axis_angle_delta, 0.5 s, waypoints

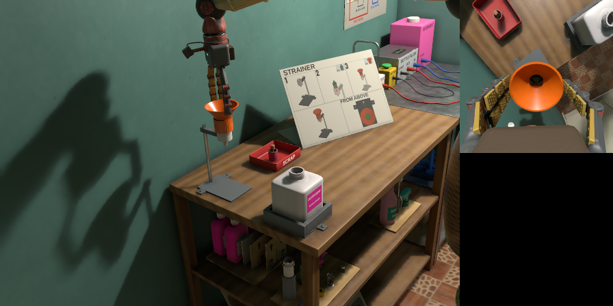R 747 336 293, -2 -1 -100, -83 56 1, 99. Base. Camera -127 1242 761, 62 -65 -45, -75 -66 -9

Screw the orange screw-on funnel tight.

position: 0.2 0.3 0.3; rotation: 0.09 -0.41 -0.91 2.2; gripper: 13.2
base: 0.0 0.0 0.0
